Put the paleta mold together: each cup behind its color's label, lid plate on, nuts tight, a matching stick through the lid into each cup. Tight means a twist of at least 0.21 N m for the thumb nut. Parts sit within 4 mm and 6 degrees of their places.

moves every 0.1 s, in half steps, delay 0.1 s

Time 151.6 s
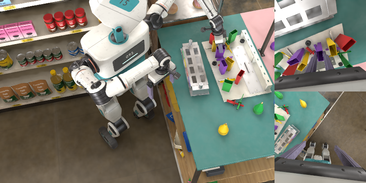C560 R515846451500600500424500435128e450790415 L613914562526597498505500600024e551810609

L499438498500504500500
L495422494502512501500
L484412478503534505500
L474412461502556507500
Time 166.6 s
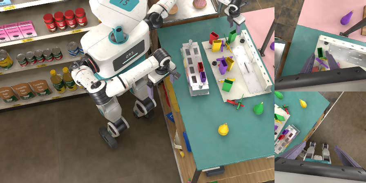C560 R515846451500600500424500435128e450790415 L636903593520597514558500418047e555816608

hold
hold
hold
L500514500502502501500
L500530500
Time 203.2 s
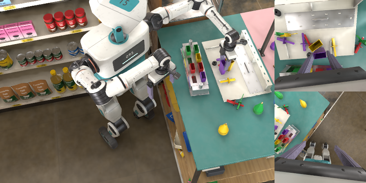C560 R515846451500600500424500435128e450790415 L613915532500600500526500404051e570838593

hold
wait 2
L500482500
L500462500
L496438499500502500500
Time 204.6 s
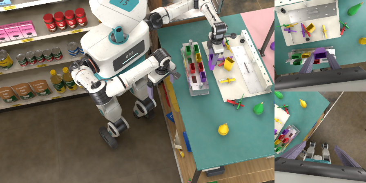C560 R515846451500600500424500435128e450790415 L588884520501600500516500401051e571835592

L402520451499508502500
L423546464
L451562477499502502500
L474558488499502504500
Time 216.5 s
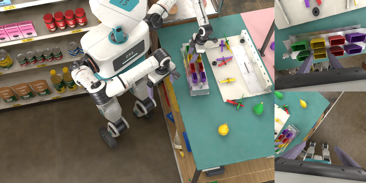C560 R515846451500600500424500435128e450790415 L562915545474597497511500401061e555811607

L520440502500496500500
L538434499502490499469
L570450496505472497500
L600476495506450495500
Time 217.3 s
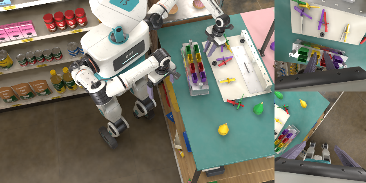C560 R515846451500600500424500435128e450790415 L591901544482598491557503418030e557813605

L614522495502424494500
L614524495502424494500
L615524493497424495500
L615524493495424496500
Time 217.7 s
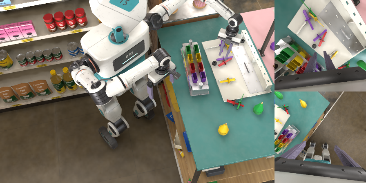C560 R515846451500600500424500435128e450790415 L616905543492599485593502463030e564824600

L617526494495434496500
L613530493497446497500
L601536491499468498500
L585540490499486498500
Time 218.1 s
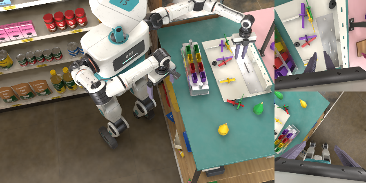C560 R515846451500600500424500435128e450790415 L641911542502598479599501512030e572840588

L555542490
L526538491503500497500
L509524497
hold
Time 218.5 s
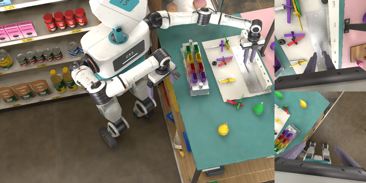C560 R515846451500600500424500435128e450790415 L653919539503598479598501518030e578848571

L502502501
hold
hold
L503514497
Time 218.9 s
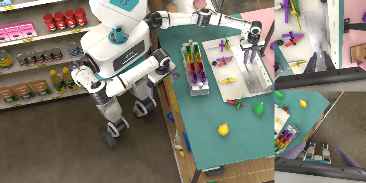C560 R515846451500600500424500435128e450790415 L653920539504598480598500518030e578849571

L504530493501500498500
L505536491
L502536492
L502532492
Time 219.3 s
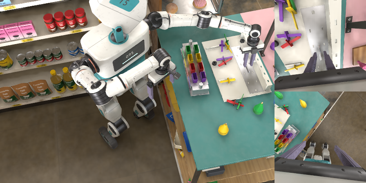C560 R515846451500600500424500435128e450790415 L654927538504598480598499518030e578851569

L502526494
L501514496
hold
hold
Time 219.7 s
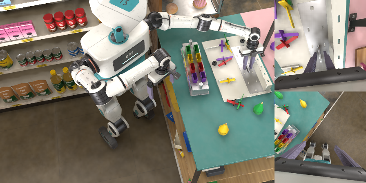C560 R515846451500600500424500435128e450790415 L654931537504598480598499518030e578853565

L500500500500500500470
hold
hold
hold
hold
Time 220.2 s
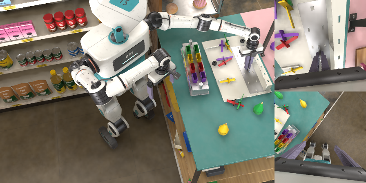C560 R515846451500600500424500435128e450790415 L654931537504598480598499518007e578853565

hold
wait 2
L493490489
L486476479
L488452484
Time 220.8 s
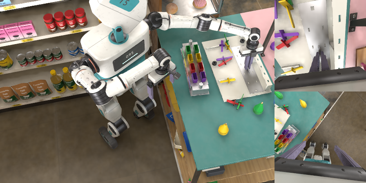C560 R515846451500600500424500435128e450790415 L653931536504598480598499518007e578853566

L489428495
L468420501e489462564
L438424504e476450591
L413438505499504502500e466438596
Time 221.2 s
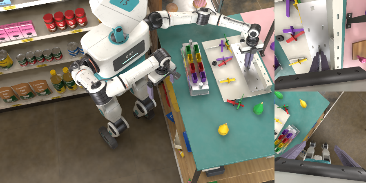C560 R515846451500600500424500435128e450790415 L649917534505598480598499518007e577848576

L398450504
L390462504499504502500
L388468503499504502500
L386472503499504504500
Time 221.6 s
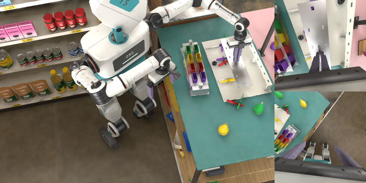C560 R515846451500600500424500435128e450790415 L628906535505598480599498516007e568831596

L388476503499504504500
L390476504499504502500
L388476503499504502500
L388480503499504502500
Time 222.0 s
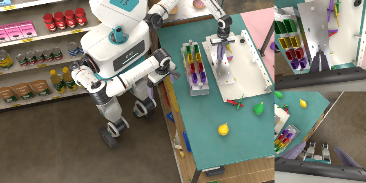C560 R515846451500600500424500435128e450790415 L603901536504598480599499514007e556811605

L390484504499504502500
L401492503
L415502503
L443514501
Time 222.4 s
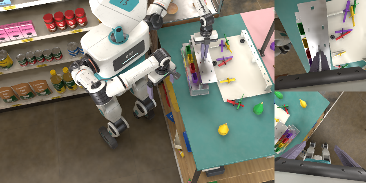C560 R515846451500600500424500435128e450790415 L579898537503598480599500511007e544799609

L473522500
L492518500
hold
hold
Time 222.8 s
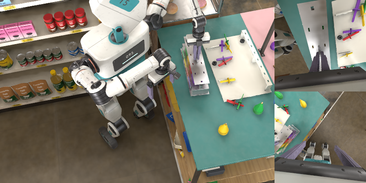C560 R515846451500600500424500435128e450790415 L571902537502598480599500511007e543797609

L500498500
hold
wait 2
L499504502498500499500
L498510501499500498500
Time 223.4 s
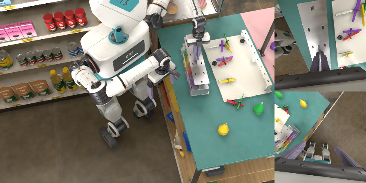C560 R515846451500600500424500435128e450790415 L571902537502598480599500511007e543797609

L498512499
L498516499
L500518500
L500518500
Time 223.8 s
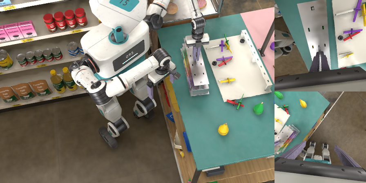C560 R515846451500600500424500435128e450790415 L571905537503598479599499511007e544798609

L500512500
hold
hold
L500498500498500499500
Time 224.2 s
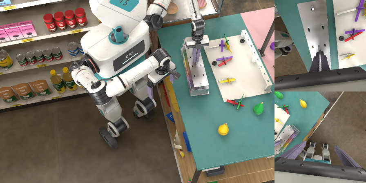C560 R515846451500600500424500435128e450790415 L571908537503598479599499511007e546799608

hold
hold
L500500500500500500515
hold
hold
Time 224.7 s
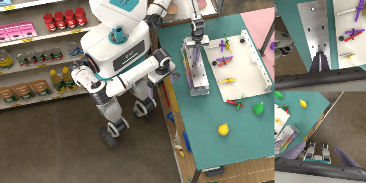C560 R515846451500600500424500435128e450790415 L571908537503598479599499511007e546799608

hold
hold
hold
L499484504
L500466508500502500529
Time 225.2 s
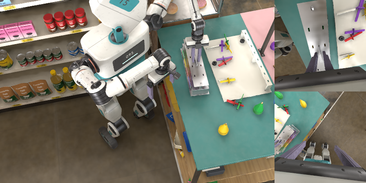C560 R515846451500600500424500435128e450790415 L571908537503598479599499511022e546799608

L507448511502512499500
L519440514504524495500
L535454517507544492500
L549478517511560491500
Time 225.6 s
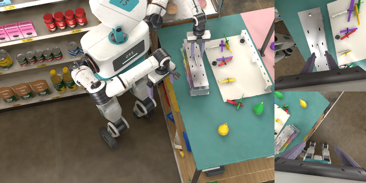C560 R515846451500600500424500435128e450790415 L573897539503598480600497502052e539795610

L557498513513568491500
L559508514511570491500
L557514513511570493500
L555520513512570493500
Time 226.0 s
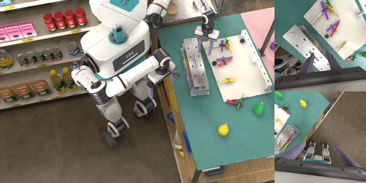C560 R515846451500600500424500435128e450790415 L584895543502599487588493454051e545801610

L552528514512572493500
L550532513510572495500
L547542510509570497500
L541554510509564499500
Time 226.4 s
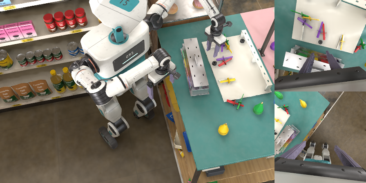C560 R515846451500600500424500435128e450790415 L596901546500600495551496414051e554809607

L531570507506542500500
L522576505502520499500
L512562502
L504540501501500498500
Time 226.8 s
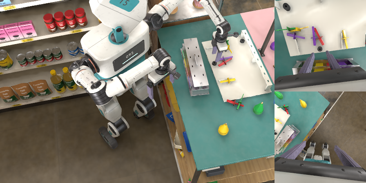C560 R515846451500600500424500435128e450790415 L603916547499600499519500402051e562819602

L500520500
hold
hold
hold
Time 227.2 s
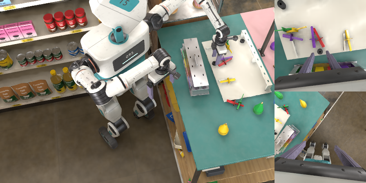C560 R515846451500600500424500435128e450790415 L604921547500600500519500402051e563821601

hold
L498514499
L498528499
L498536499
L500536500
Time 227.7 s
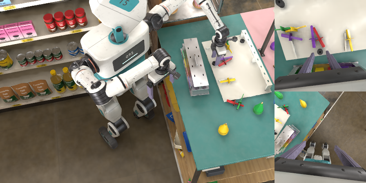C560 R515846451500600500424500435128e450790415 L603924547500600500519500402051e563823601

L500532500
L498526499
L500514500
hold
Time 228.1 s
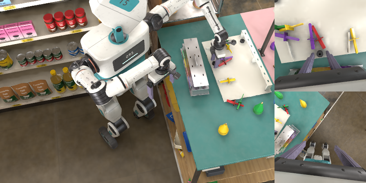C560 R515846451500600500424500435128e450790415 L603931547500600500519500402051e565826600

hold
L500500500500502500472
hold
hold
hold
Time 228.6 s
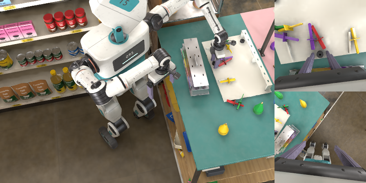C560 R515846451500600500424500435128e450790415 L603932547500600500518500402051e565826600

hold
hold
hold
hold
L500484500
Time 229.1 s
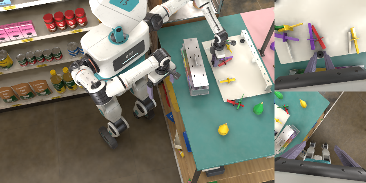C560 R515846451500600500424500435128e450790415 L603932547500600500518500402028e565826600

L500464500500498500500
L501442498500494500500
L499430498500486500500
L494426492502462501500
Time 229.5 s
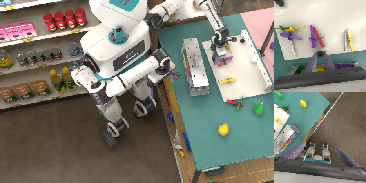C560 R515846451500600500424500435128e450790415 L603922547500600500522500402028e564823601

L490430484501440502500
L488442478499432502500
L485454473500430500500
L482462469500428500500
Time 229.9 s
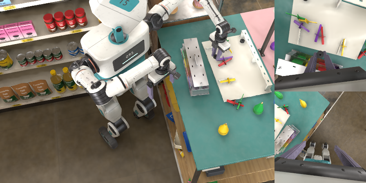C560 R515846451500600500424500435128e450790415 L601908543500600500562500422028e561818603

L481466465500428500500
L478470462499428502500
L477476459499428502500
L477482458500428500500
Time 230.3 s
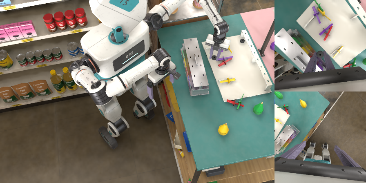C560 R515846451500600500424500435128e450790415 L597901535500600500594500466028e563820602

L476486455500428500500
L475488453499426502500
L473492452499426502500
L475494453500428500500
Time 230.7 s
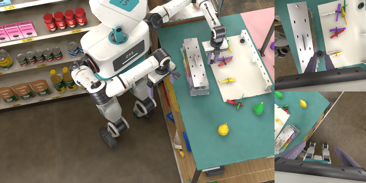C560 R515846451500600500424500435128e450790415 L591898525500600500598500521028e567829597

L474496454500428500500
L474498454499428502500e521542458
L473498450499428502500e521542452
L468500440500430500500e523550438
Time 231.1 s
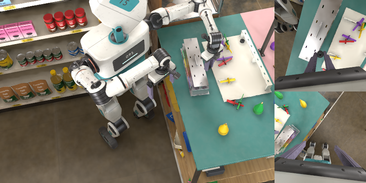C560 R515846451500600500424500435128e450790415 L586897515500600500572500569028e572839589

L462504434500438500500e522552427
L462510432500460500500e520542429
L467518438499482502500e515524438
L477524459e507512464
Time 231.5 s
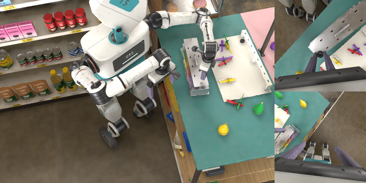C560 R515846451500600500424500435128e450790415 L578898500500600500542500591028e577850574

L489528482498498499500e500506492
L497520495e498506499
hold
hold
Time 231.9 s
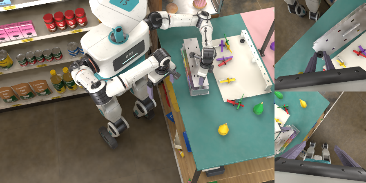C560 R515846451500600500424500435128e450790415 L575903496500600500540500592028e578852569

hold
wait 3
L499506502
L501514502502502501500
L501520502
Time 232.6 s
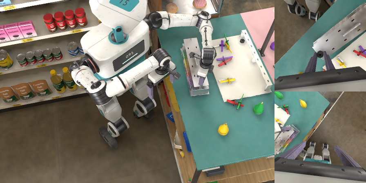C560 R515846451500600500424500435128e450790415 L575904496500600500540500592028e577852570

L500522500
hold
L499504502
hold
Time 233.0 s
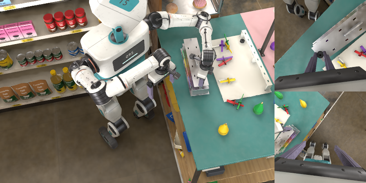C560 R515846451500600500424500435128e450790415 L576907496500600501541500591027e577853570

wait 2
L502502501500550500504
L502502501500598500500
L502502499500614500500
L502502499498616499500
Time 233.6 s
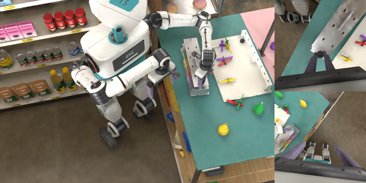C560 R515846451500600500424500435128e450790415 L576907496500600501571500571027e577853570

L504502499498616499500
L505502497500618500500
L505502497498616499500
L505502497498616499500
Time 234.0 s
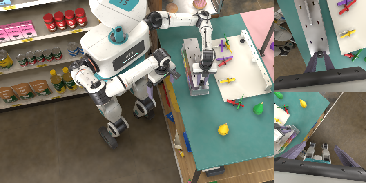C560 R515846451500600500424500435128e450790415 L575907496500600501599500489027e578852570

L504502495498616499500
L504502495498616499500
L504502495498616499500
L504502495498616499500e503488505
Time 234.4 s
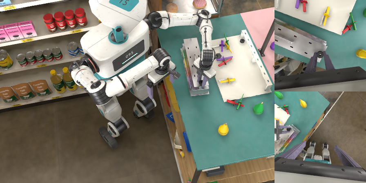C560 R515846451500600500424500435128e450790415 L575907496500600500554500416027e578851570

L502502494498616499500
L502502494498616499500
L500502494498618501500
L500502494498618501500
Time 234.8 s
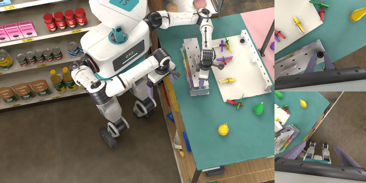C560 R515846451500600500424500435128e450790415 L575907496500600500469500405027e578849571

L500502494498616501500
L500502494498608501500
L498502493498568501500
hold
